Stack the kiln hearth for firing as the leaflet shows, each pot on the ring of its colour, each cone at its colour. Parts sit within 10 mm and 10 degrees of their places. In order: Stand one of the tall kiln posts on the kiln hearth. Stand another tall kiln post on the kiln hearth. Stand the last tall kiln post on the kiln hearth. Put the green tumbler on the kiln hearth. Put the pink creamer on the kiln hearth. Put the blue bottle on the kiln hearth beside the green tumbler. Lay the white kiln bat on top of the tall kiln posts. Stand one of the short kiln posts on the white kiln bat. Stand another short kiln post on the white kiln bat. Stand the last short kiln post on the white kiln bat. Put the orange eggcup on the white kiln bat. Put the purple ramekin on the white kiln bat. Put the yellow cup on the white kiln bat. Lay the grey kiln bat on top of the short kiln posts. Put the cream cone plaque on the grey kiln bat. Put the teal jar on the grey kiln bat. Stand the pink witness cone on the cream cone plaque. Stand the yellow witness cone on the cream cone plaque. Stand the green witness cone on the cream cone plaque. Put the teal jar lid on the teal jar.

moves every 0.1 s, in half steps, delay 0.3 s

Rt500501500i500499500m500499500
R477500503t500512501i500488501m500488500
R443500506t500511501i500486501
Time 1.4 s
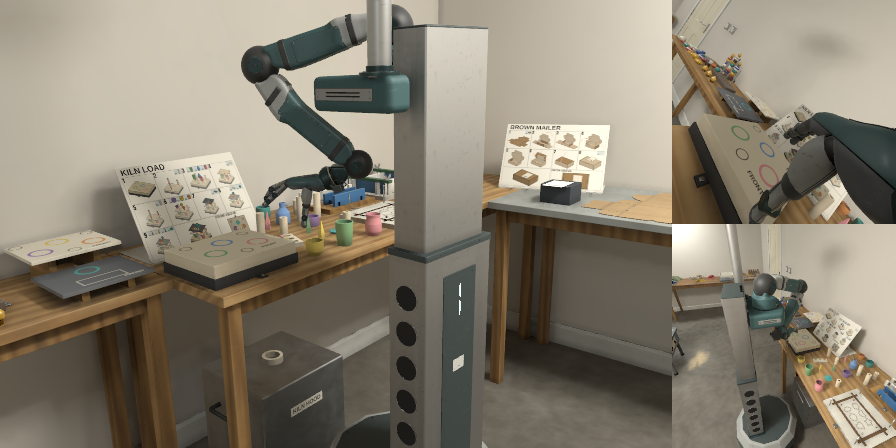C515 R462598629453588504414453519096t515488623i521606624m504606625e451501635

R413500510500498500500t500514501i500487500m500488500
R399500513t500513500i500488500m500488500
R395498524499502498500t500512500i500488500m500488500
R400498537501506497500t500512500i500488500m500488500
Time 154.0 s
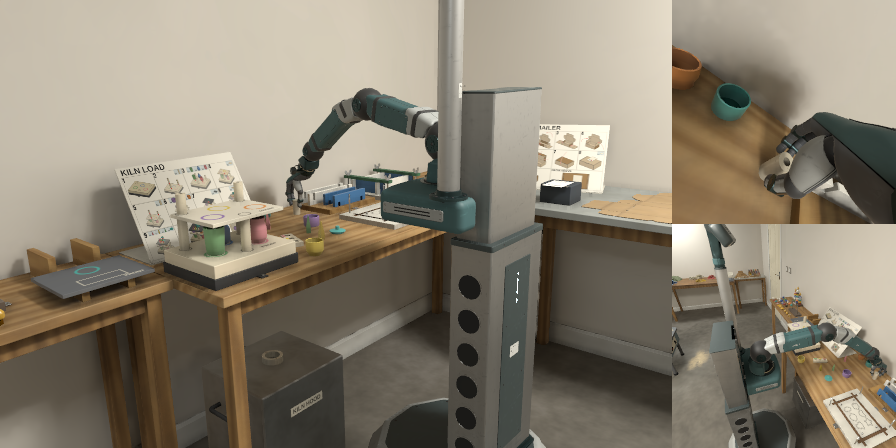C515 R457626787500600500441500581033t515523624i521571625m504570626e523532703

Rt500504500i500495500m500494500
Rt500499500i500495500m500499499
Rt500502500i500499500m500498499
Rt500507499i499498499m500497499
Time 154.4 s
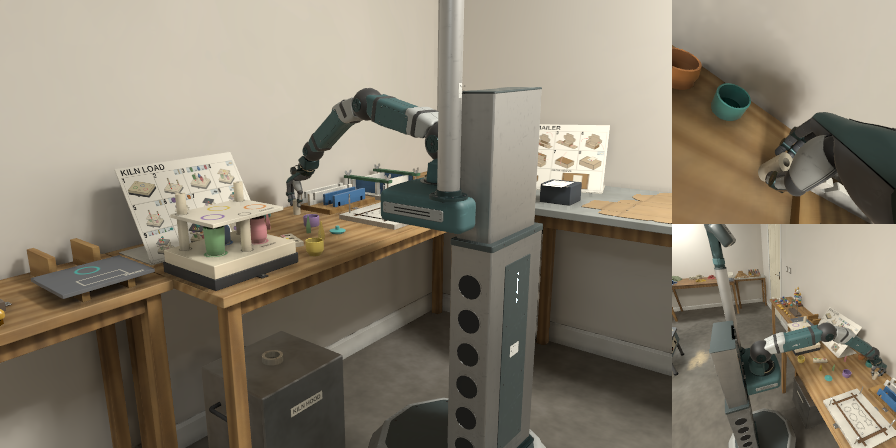C515 R457626787500600500441500581023t515526624i521565625m504563626e523532703

Rt501510498i499497499
Rt500507498
hold
hold
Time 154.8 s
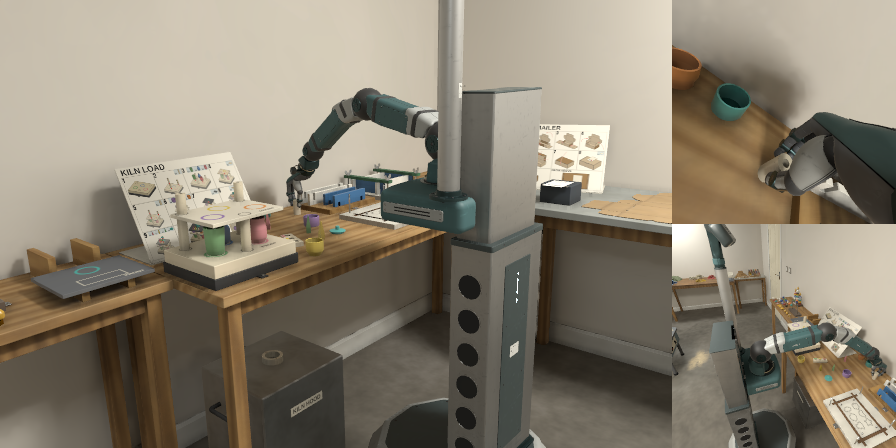C515 R457626787500600500441500581021t515526625i521563626m504562626e523532703

R502470486
R503442467501498502500
R505436439501494502500
R506450414500492500500
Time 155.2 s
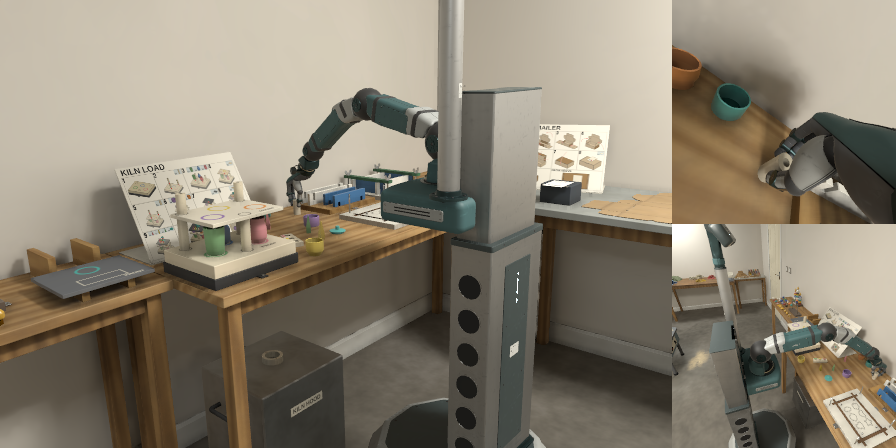C515 R457626787500600500441500581020t516527624i521563626m504562626e523532703

R507456402499490498500
R508456400499490498500t500507498i500496498m501496498
R507456398497490499500t500508498i500495498
R505458399497490499500
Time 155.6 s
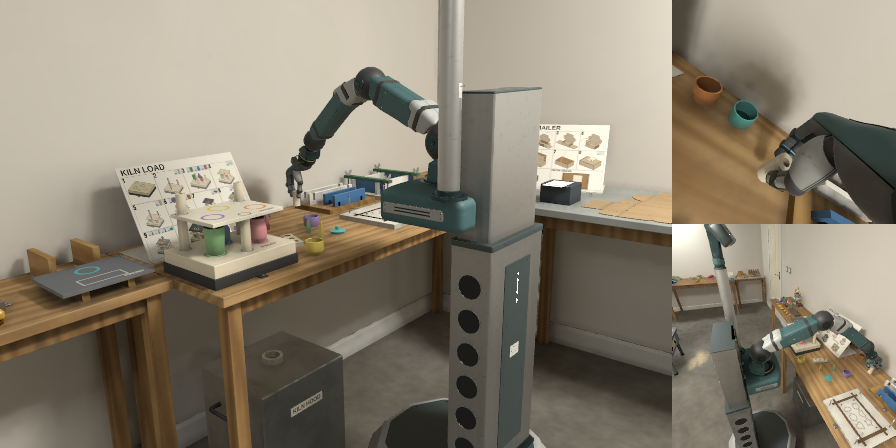C515 R458614774499600501438499579020t516527624i521563626m504562626e525514696

R505458399499488498500
R505456399499488498500
R505456399497488499500
R505458399497488499500
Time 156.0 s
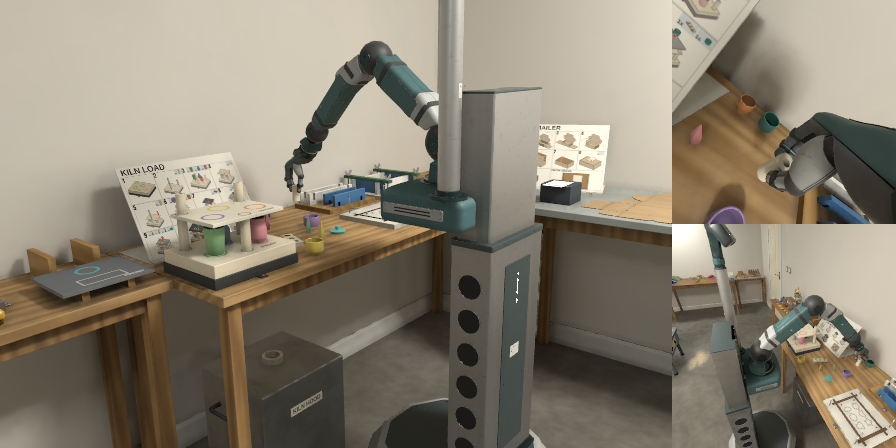C515 R460605753499600501432499574020t516527624i521562625m504561626e529497683

R504460397499486498500
R501460396500484500500
R496462394498484501500
R493466394497482499500
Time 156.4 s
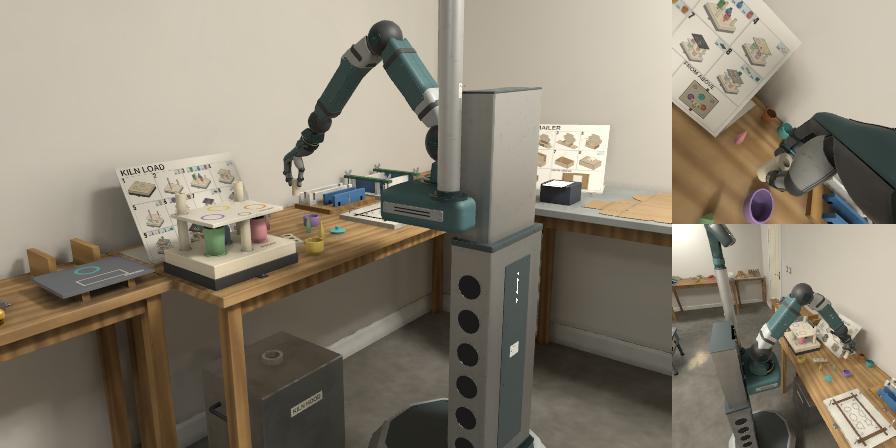C515 R461595731500600501426499567020t516527624i521562625m504561626e535485670

R489470394499480498500
R484472394499478498500
R481476391497478499500
R476480391497478499500
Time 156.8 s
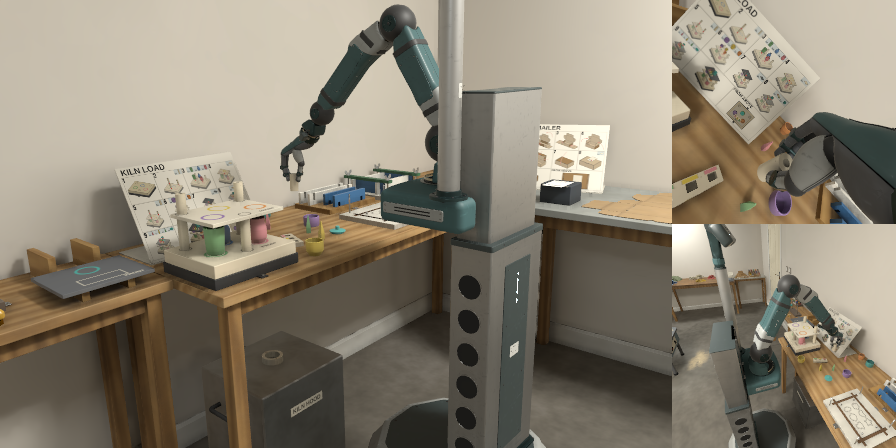C515 R462587709499600501418499557020t516527624i521562625m504561626e542477657

R471484389498476501500
R468488388500474500500
R465492390499474498500
R460494390497474499500
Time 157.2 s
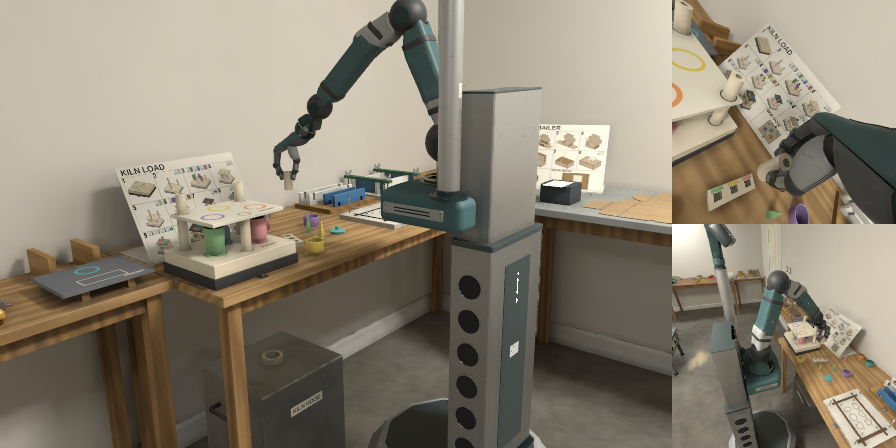C515 R459582686500600500410500543020t516527624i521562625m504561626e547473648

R458496389498474501500
R458498391498476501500
R458500391498476501500
R458500389500476500500
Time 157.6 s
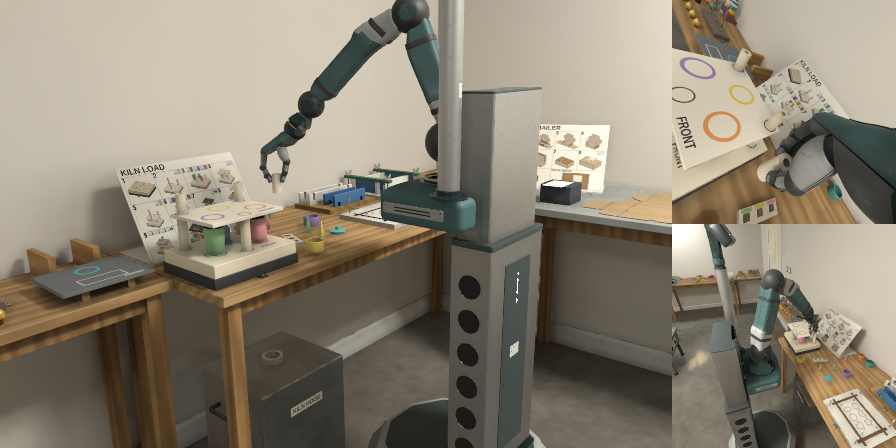C515 R452580664500600500403500525020t516527624i521562625m504561626e547472643

R458500391500476500500
R461500396498478501500
R467500413498484501500
R477500437498488501500
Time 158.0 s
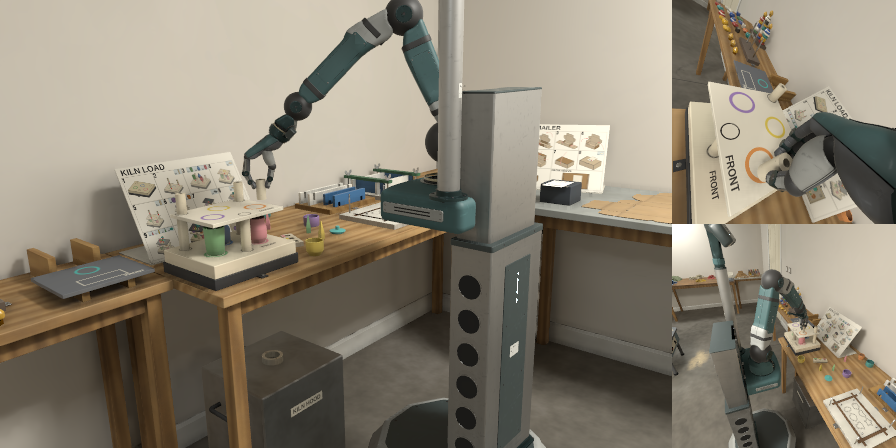C515 R443580642500600500400500506020t516527624i521562625m504561626e542474638

R487500466i500497500m500497499
R495498487t499507499
R500498496t499506499i500497499
hold
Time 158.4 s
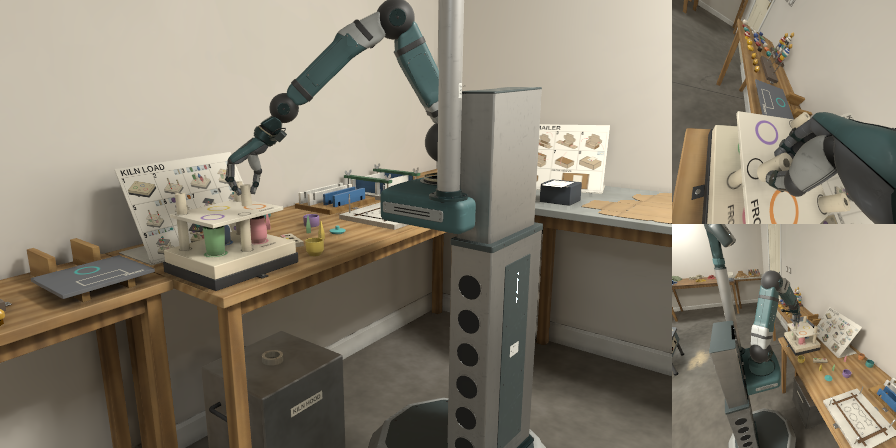C515 R436580624500600500400500494020t516527624i521562625m504561626e537476634

Rt500506499
hold
R500500500
hold
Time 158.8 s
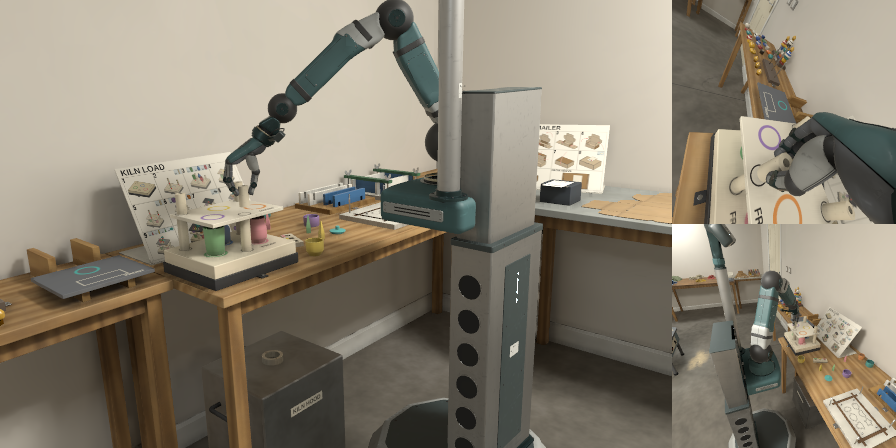C515 R436580623500600500400500493020t515527624i522562625m504562626e536476634

hold
R500506500502496499500
R499512498504494500500
R499516498504494500500
R500518500504494500500
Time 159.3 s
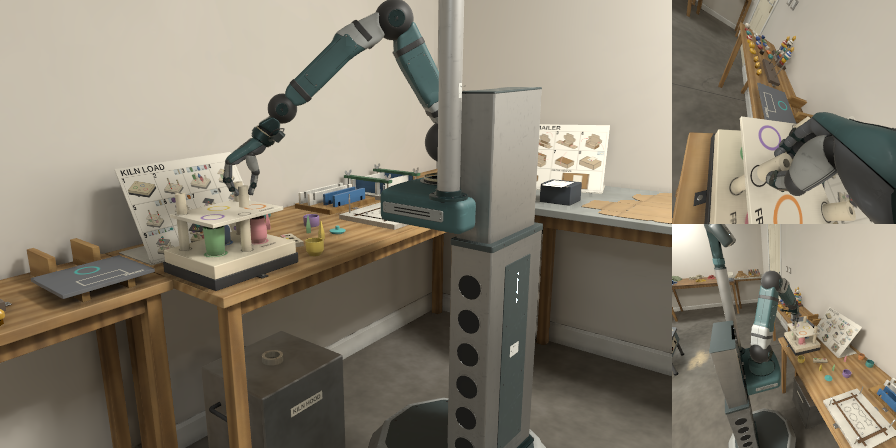C515 R436580623499600500400499493020t515527625i522562625m504562626e536476634

R500516500
R500512500
R502508499
hold
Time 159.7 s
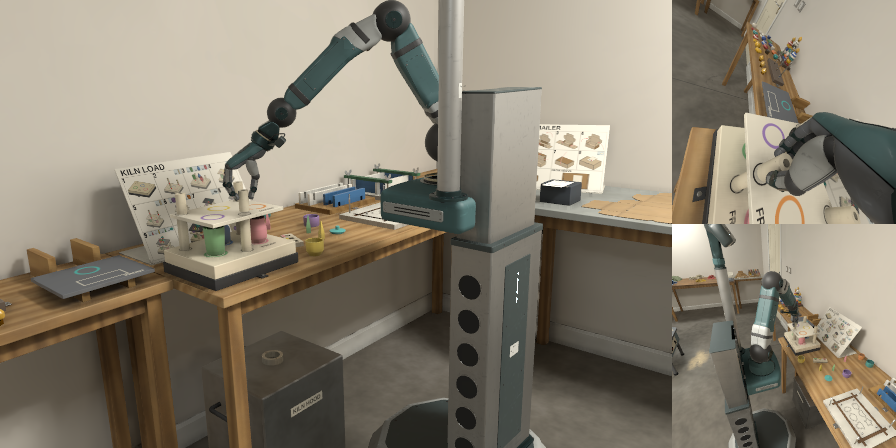C515 R436583622500600503401500488020t515527625i522562625m504562626e534477634

R500500500
hold
Rt501505499i500498500m500498499
Rt500502500i500499500m500499500
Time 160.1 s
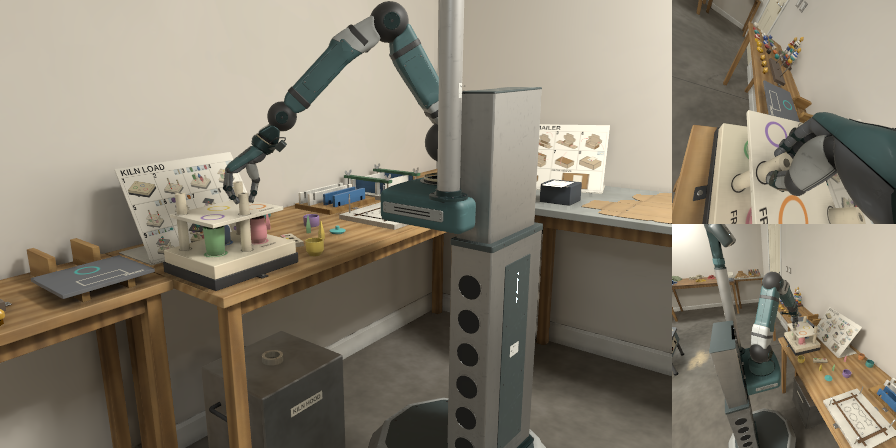C515 R436585622500600503401500488020t515527625i522562625m504562626e533478633

Rt500499500i500501500m500501500
Rt500497500i500503500m500503500
Rt500495500i500505500m500505500
Rt500490500i500511500m500513500
Rt500495500m500510500
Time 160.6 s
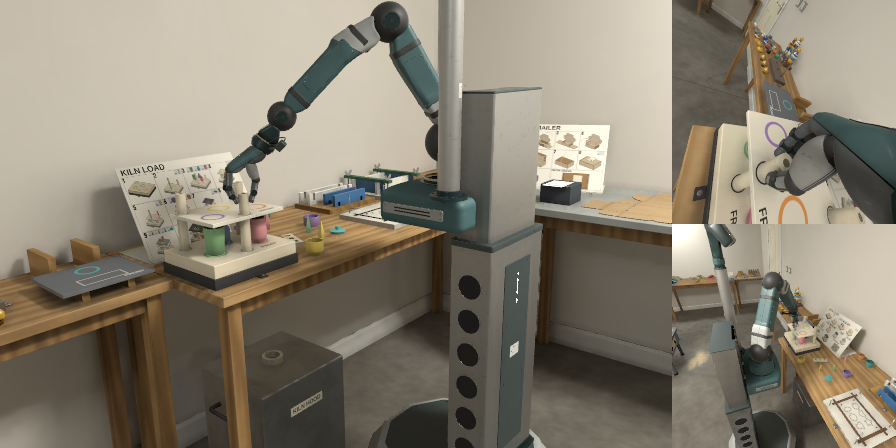C515 R436585622500600503401500488022t515526625i522563625m504563626e533478633

Rm500506499
hold
hold
hold
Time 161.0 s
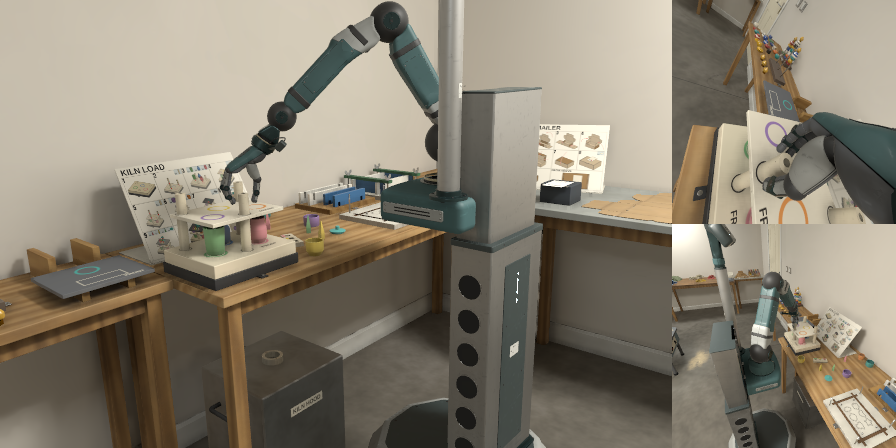C515 R436585622500600503401500488041t515518625i522574625m504574626e533478633

Ri499500500
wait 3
R502472517498506501500t500489500i500511500m500512500
R506446538496512502500
R510448569494522505500m500509500
R513466592492532506500
R511476602489536505500
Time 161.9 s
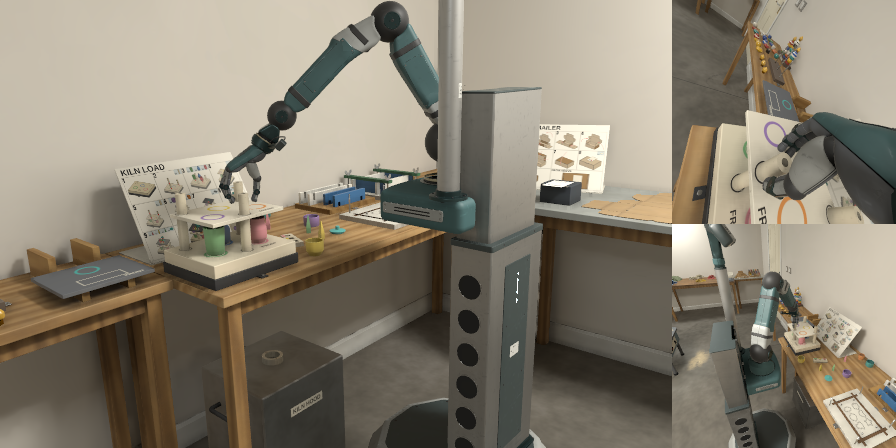C515 R436583624499600503401500490045t515517625i521577626m504577625e535477634

R513476605490536507500
R514476607490536507500
R512478608490536507500
R507480611491534509500
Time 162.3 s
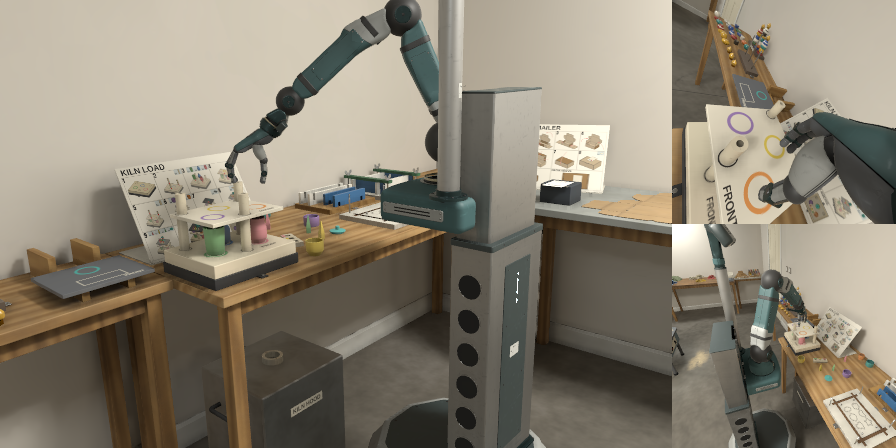C515 R438574641495600497401496511063t515508625i521585625m504586625e542474638

R503480613493534508500
R500482614491534509500
R496484616492534511500
R492486616492532511500
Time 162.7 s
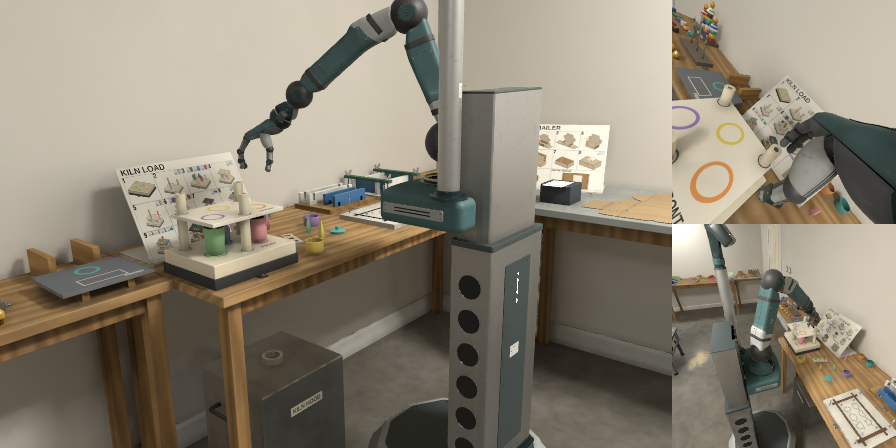C515 R440569663487599491408491538063t515508625i521585625m504586625e547473642

R487488616494530510500
R482492615494530510500
R476494613495528512500
R474498612495526512500
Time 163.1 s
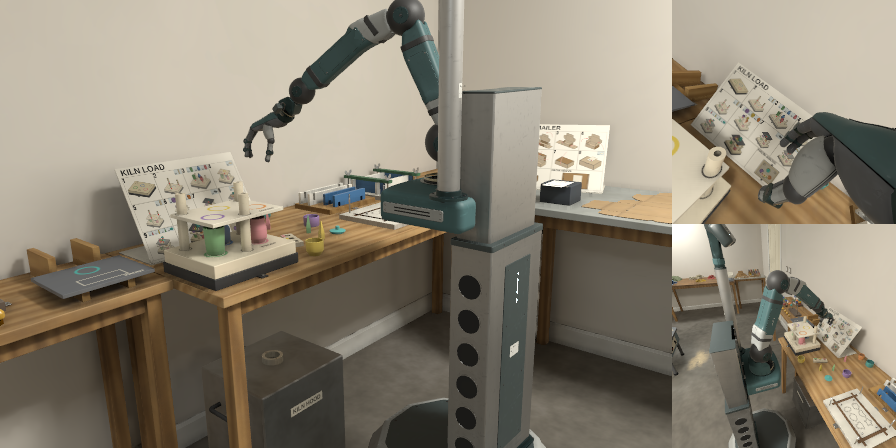C515 R438565687478597489422489561063t515508625i521586625m504586625e545474648

R469500612495524512500
R466500609495522512500
R463500608495522512500
R462502607495520512500
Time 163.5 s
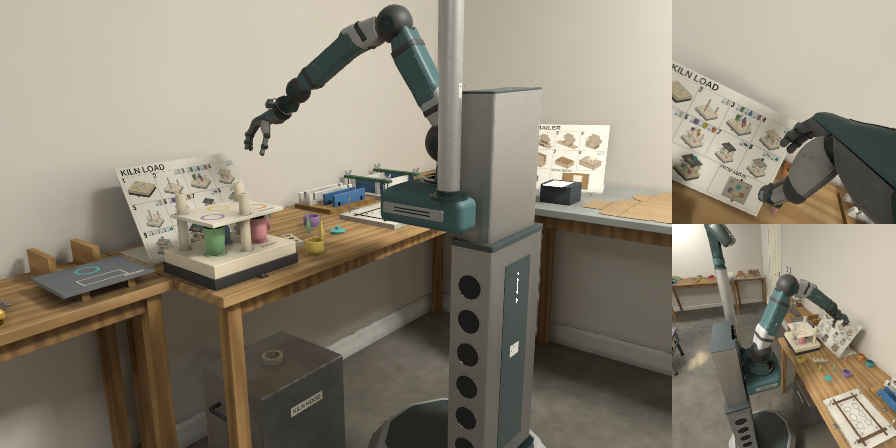C515 R433564711468594490437487577063t515508625i521586625m504586625e537478657

R462504607496518511500
R462508607497518513500
R463516604497518513500
R467542590496514511500
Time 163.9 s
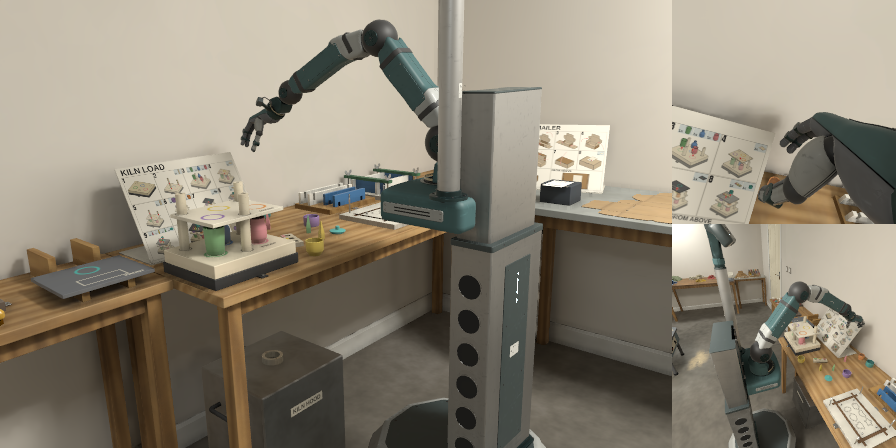C515 R424564734459591491452487586063t515508625i521586625m504586625e528487668

R473572572497512508500
R484596544499508507500
R494608519
R498612505
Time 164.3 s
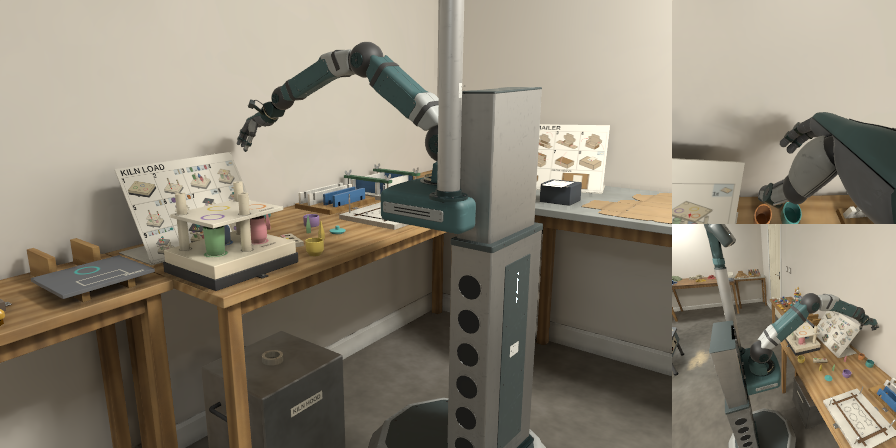C515 R416568756451587494464486592063t515508625i521586625m504586625e520502679

R499612503
R501612502
R502606499
R502586499
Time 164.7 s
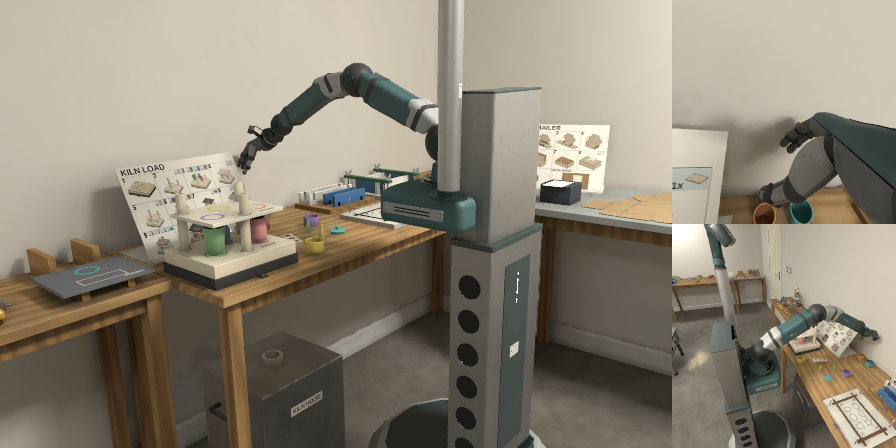C515 R414590761449586495467486594063t515508625i521586625m504586625e514515686

R500560500
R501530502
hold
R502500499
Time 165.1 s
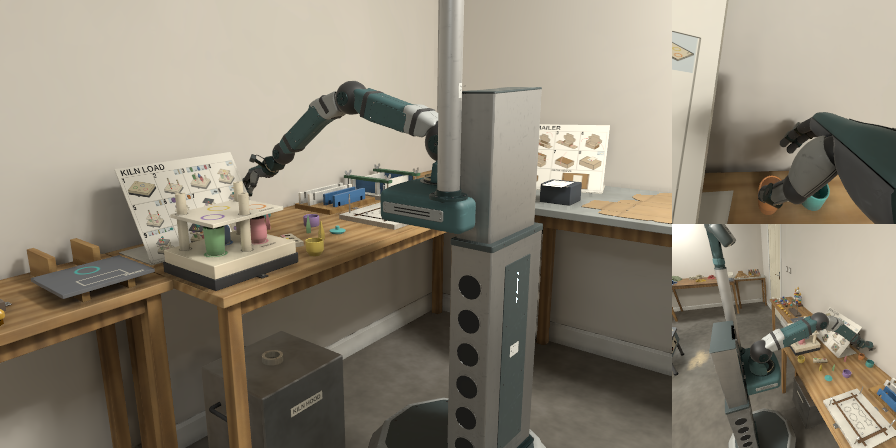C515 R414612761449586495467486593063t515508625i521586625m504586625e510527689

hold
hold
hold
R500528500
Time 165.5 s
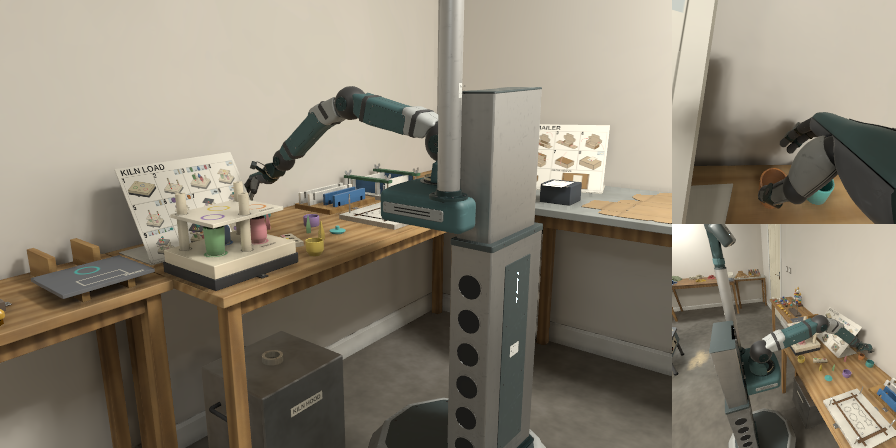C515 R414616762448586495468486593063t515508625i521586625m504586625e509530690

R500556500
R498558501
R500540500500500500500
R502520499
hold
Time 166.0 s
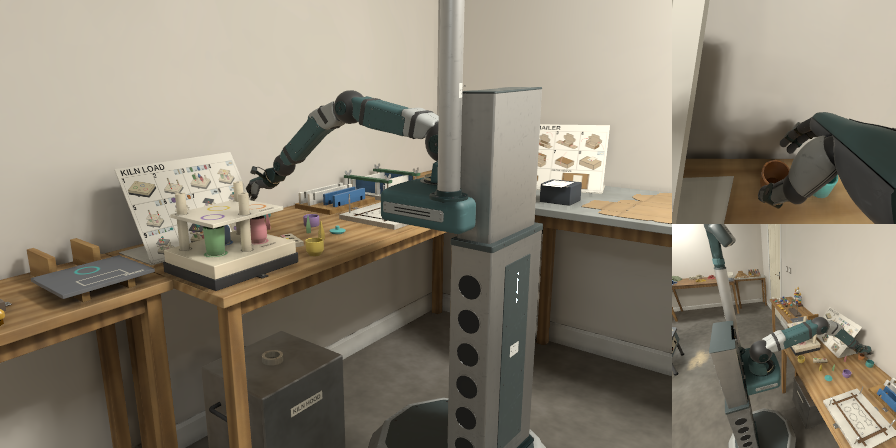C515 R414622762449586495467486593063t515508625i521586625m504586625e508534691

hold
hold
hold
Rt500505500i500495500m500495500
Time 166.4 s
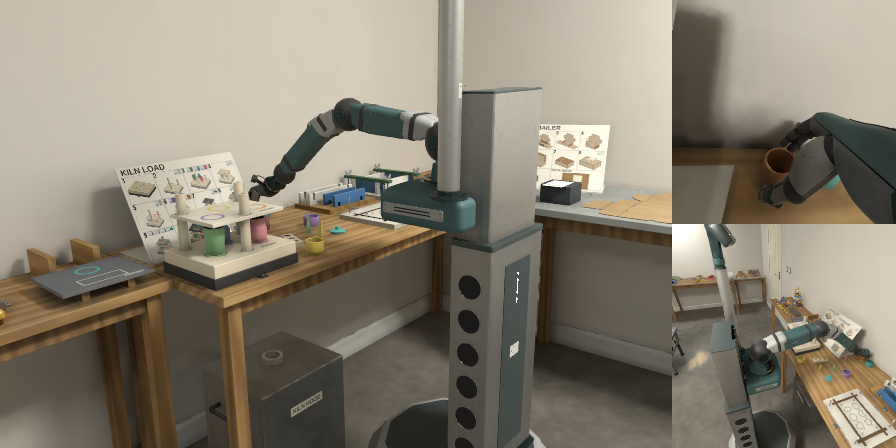C515 R414628762449586495467486593063t515508625i521586625m504586625e508538691

hold
Ri500495500m500495500
Rt500504500i500495500m500495500
Ri500495500m500495500
Rt500504500i500495500m500495500
Rt500504500i500495500m500495500
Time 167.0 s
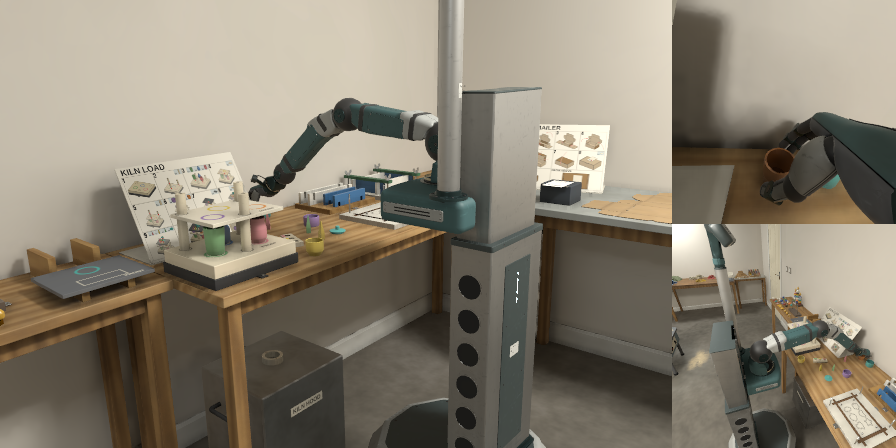C515 R414628762449586495467486593053t515512625i521580625m504580625e508538691

Rt500504500i500495500m500495500
Rt500505500i500495500m500495500
Rt500500499i501500500m500495500
Rt500504499i500498499m500499499
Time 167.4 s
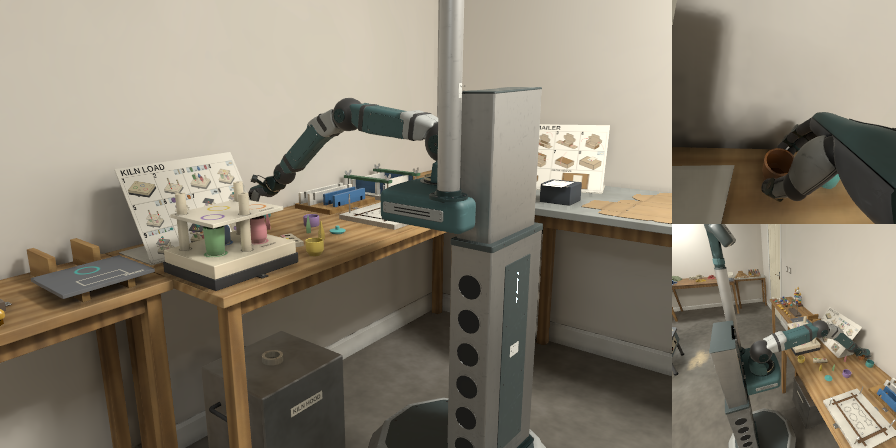C515 R414628762449586495467486593043t515516625i521574625m504574625e508538691

Rt500509499i500495499m500499499
Rt501511499i500494499m500499499
Rm500498499
Rt501510499i500493499m500496499
hold
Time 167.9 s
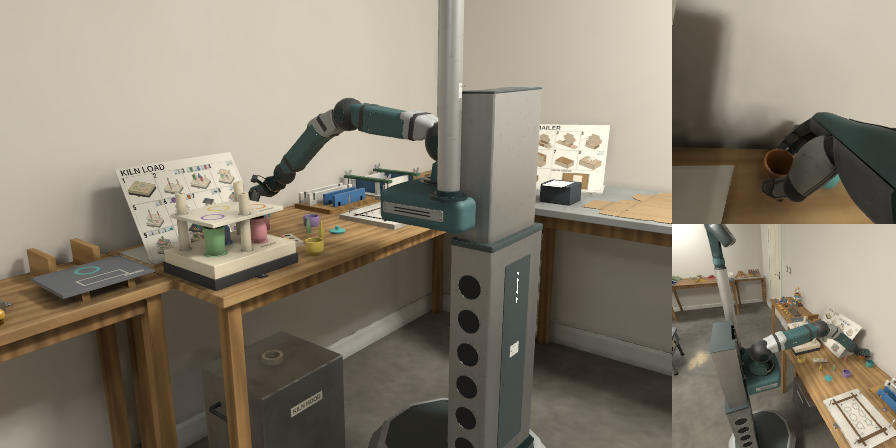C515 R414628762449586495467486593041t515517624i521573625m504572625e508538691

hold
R500462500
R500422500
R500396500
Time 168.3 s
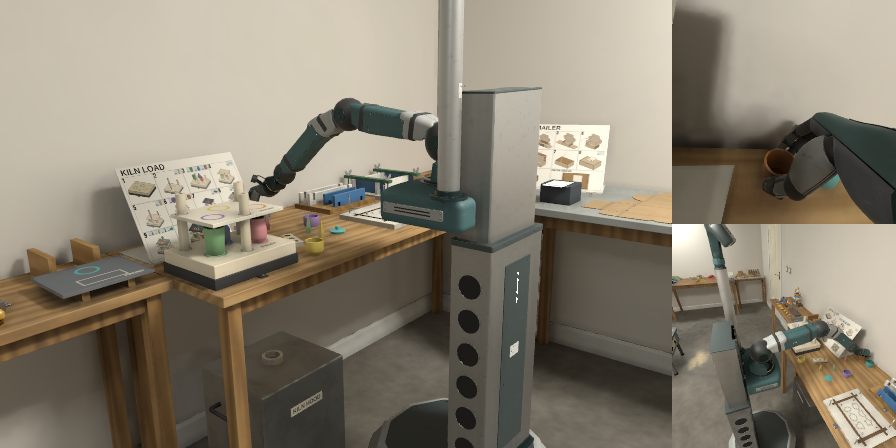C515 R414628762449586495467486593039t515518625i522572625m504572625e508538691

R500392500
R500390500
R500388500
R501388497
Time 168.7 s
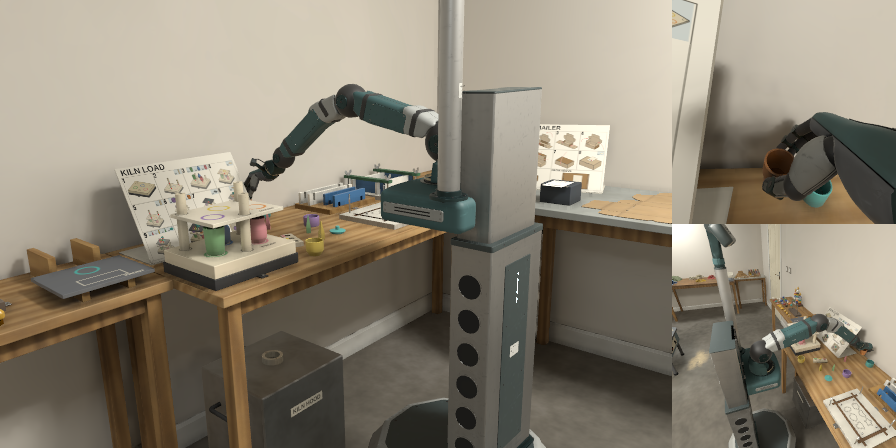C515 R414611762448586495468486593039t515518625i522572625m504572625e510528690

R505390493
R518402473
R534416452500498500500
R547444429499496498500
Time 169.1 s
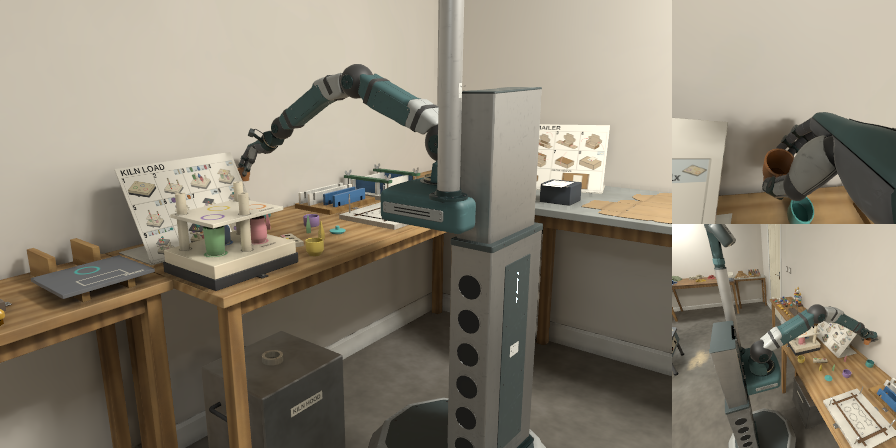C515 R414586761448586495468486593039t515518625i522572625m504572625e514514686

R558472415499496498500
R561490409500494500500
R563498408500494500500
R563502408499494498500
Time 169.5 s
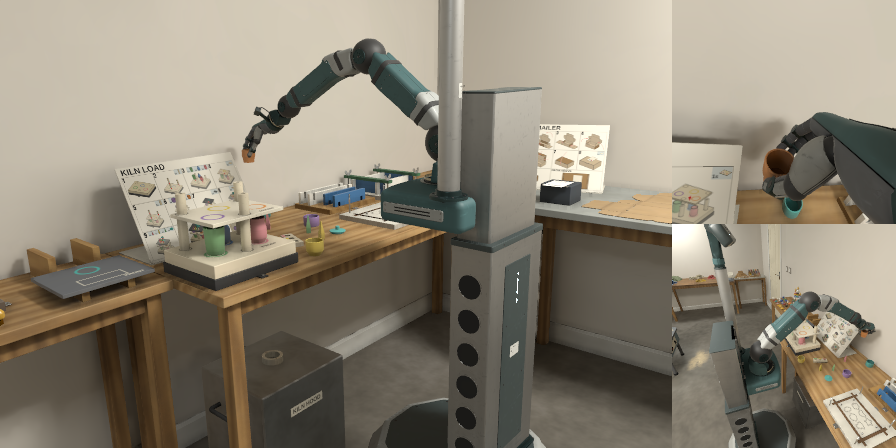C515 R423571749449586494466486593039t515518625i522572625m504572625e522497677

R562504406499494498500
R561504404499494498500
R560502405499492498500
R557502404499492498500
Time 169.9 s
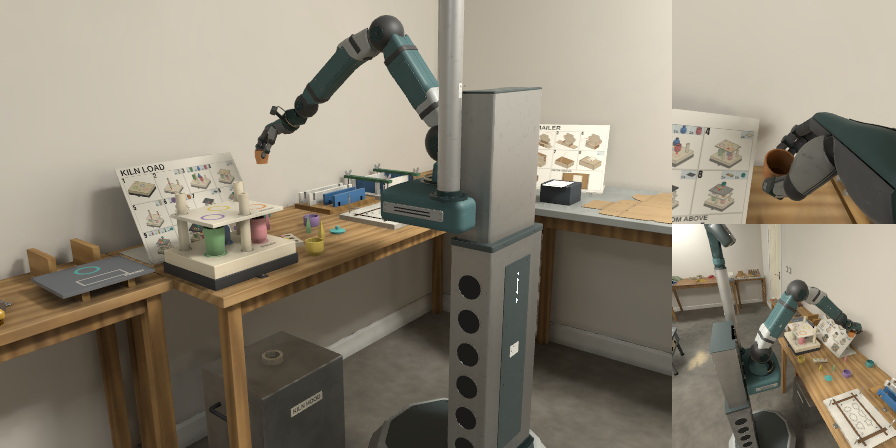C515 R437570730449586493462485591039t515518625i522572625m504572625e534483666

R554504403499490498500
R547506398499488498500
R535508393499484498500
R520512389499482498500
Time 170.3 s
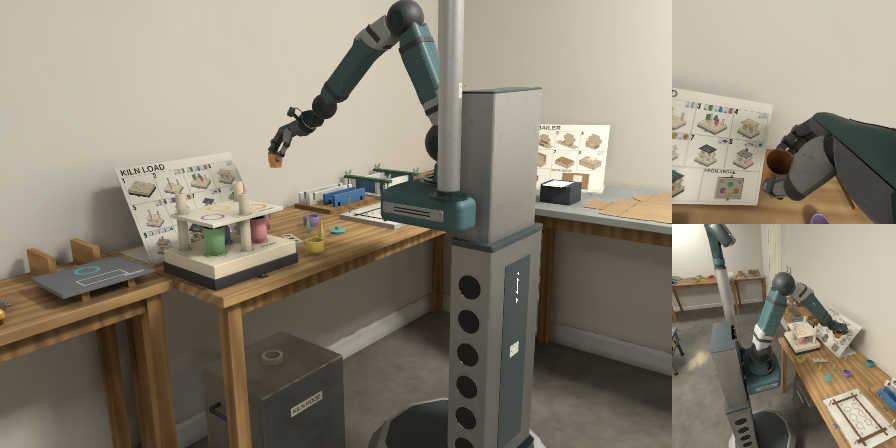C515 R450570709449586490457485589039t515518625i522572625m504572625e546475654

R509516388497480499500
R492518387498476501500
R479520387500474500500
R465524390499474498500
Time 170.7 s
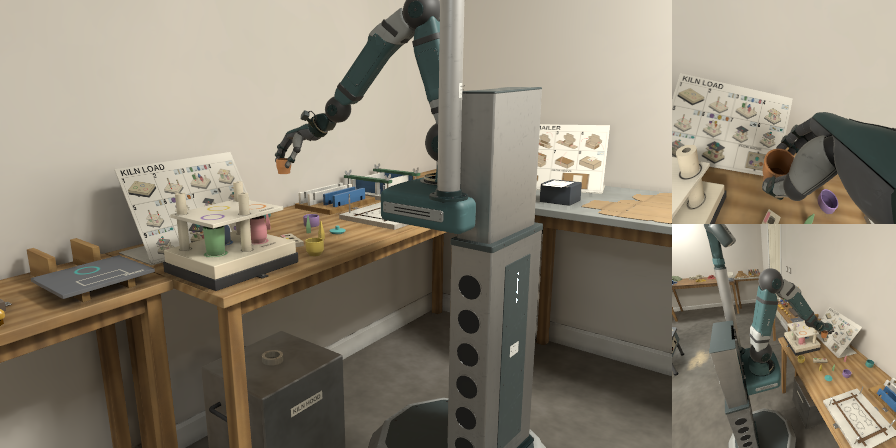C515 R457572687451586484447486583039t515518625i522572625m504572625e555471645

R454526396499474498500
R445524400498474501500
R442524406498476501500
R450522422498482501500
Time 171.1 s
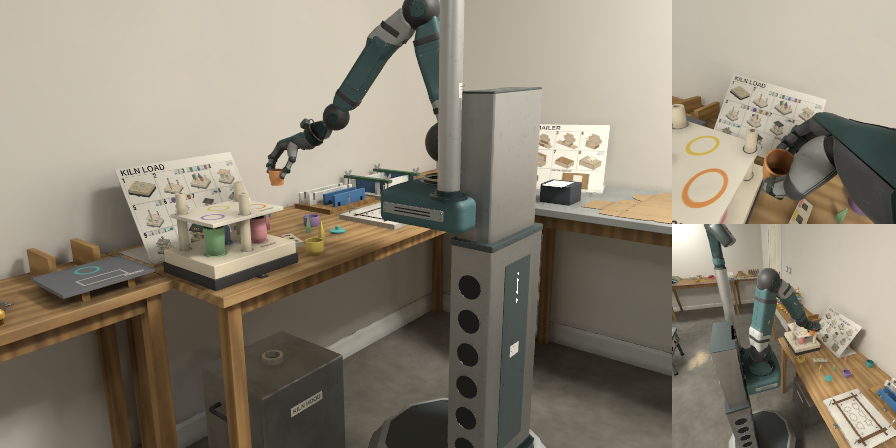C515 R453577664456586475432486572039t515518625i522572625m504572625e554471642

R464516442498486501500
R481508467
R494502488
hold
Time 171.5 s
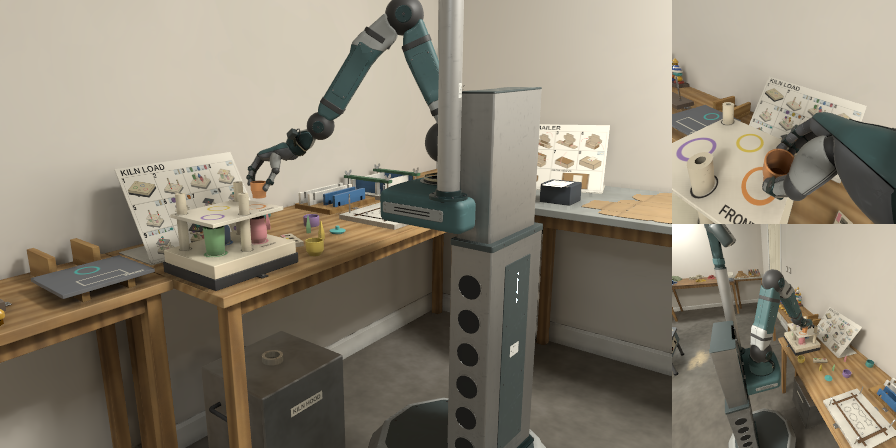C515 R442581647460586468422486561039t515518625i522572625m504572625e544473641

hold
hold
R497512499499500498500
R495522498498500496500
R497524499
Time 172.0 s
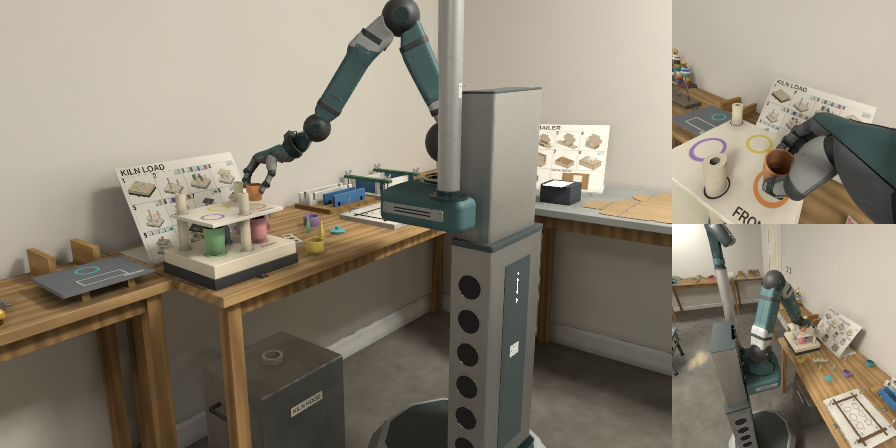C515 R441582644460586467421486560039t515518625i522572625m504572625e541474640

R500518500
R501510502
hold
R500500500
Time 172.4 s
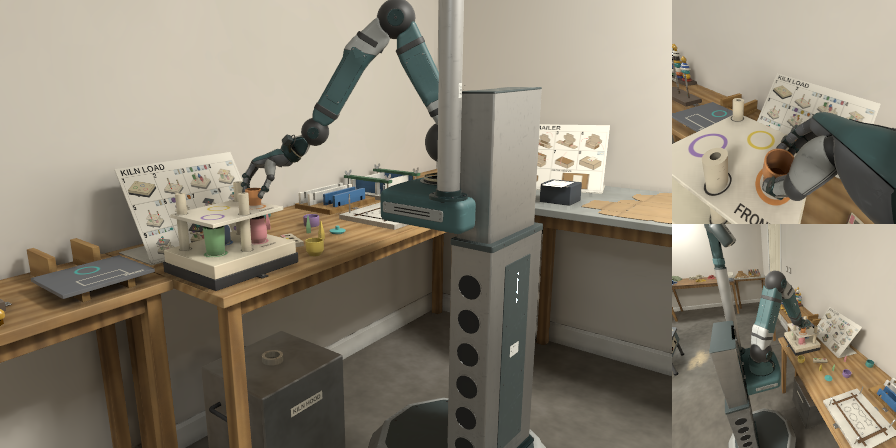C515 R440586643462586466421488560039t515518625i522572625m504572625e538476640

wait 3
Rt501505500i499497500m500498500
Rt500499500i500499500m500499500
Rt500498500i500502500m500502500
Rt500496500i500504500m500504500
Rt500491500i500512500m500512500
Rt500492500
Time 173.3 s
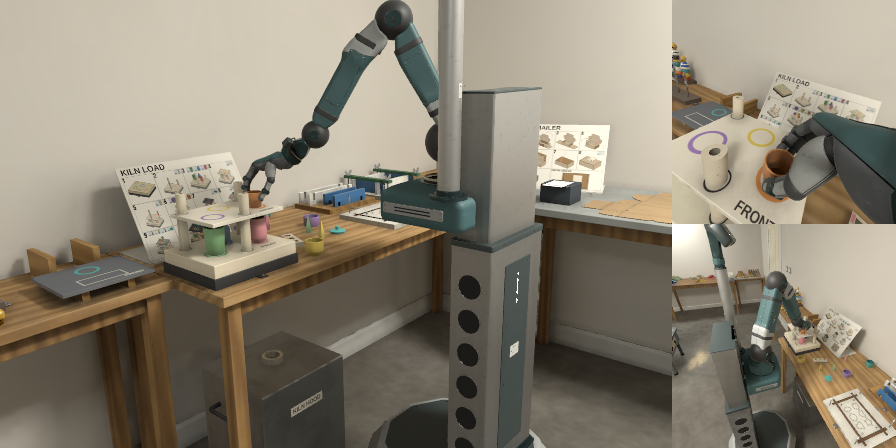C515 R440587644462586467421488560041t515516625i521572626m504572625e537476640

Rt500496500
hold
hold
hold
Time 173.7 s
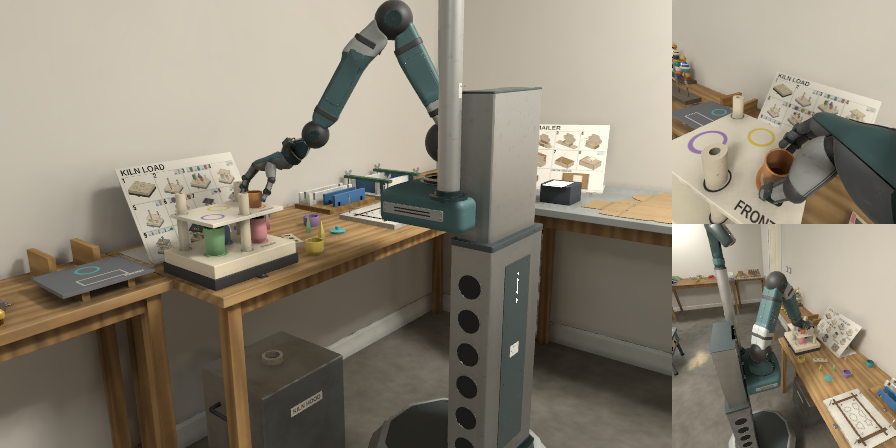C515 R440587644462586466421488560060t515508625i522583626m504583625e537476640

R502464504502500499500t500495500i500506500m500506500
R504434512
R517454543506504495500
R525496577512508492500
R526526592512510489500
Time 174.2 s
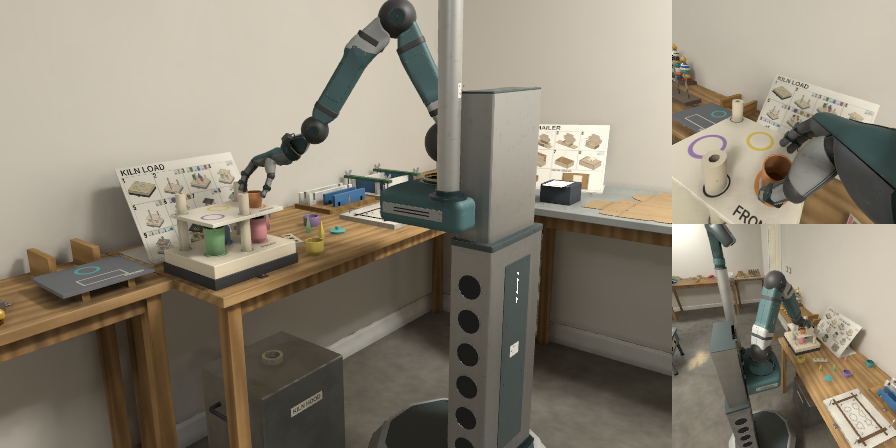C515 R440582644462586467421488560066t515506625i522588626m504587625e539475640

R530538595512510489500
R533540596512510489500
R533542597512510489500
R532542598510510488500
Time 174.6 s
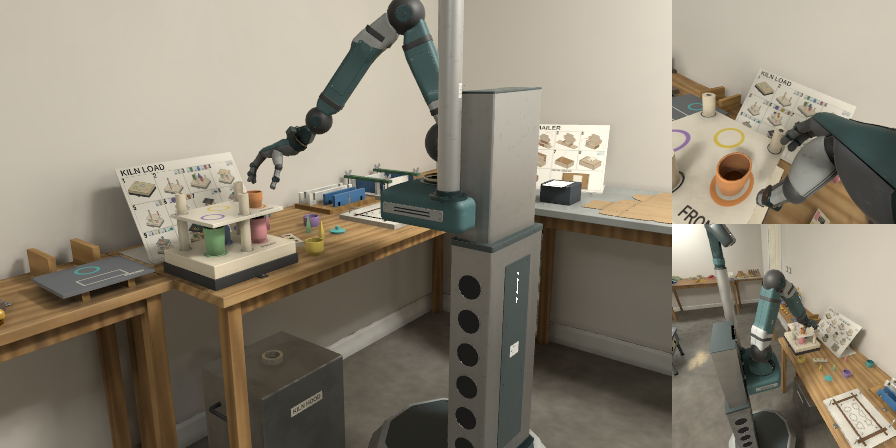C515 R445582660466591476423488563071t515504625i522590626m504590625e545473643

R532540598510510488500
R532540598510508488500
R533542600510508488500
R533542600509508487500
